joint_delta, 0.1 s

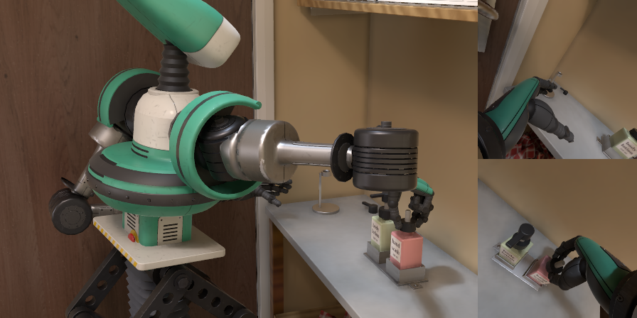R joints 116 72 -119 129 52 -66 76, 467 -249 134, 1 0 -100, 99 -17 1, 29, tips 15 25 124, 23 68 125, 6 69 125, -10 42 56, -22 41 51. L joints -38 6 -6 139 4 -14 68, 394 127 107, 66 -69 -30, -75 -65 -14, 96, tips 15 12 123, 21 -106 124, 4 -106 125, -13 -107 122, -28 -104 102. Torso joints 267. Base. Camera -474 -1121 652, 49 83 -28, 86 -51 -3

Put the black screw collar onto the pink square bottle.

R512469483499493458585485t500517496i499491498m499490497r500501500l500500500 L501501501500501499501500i500500500m500500500 B500500500
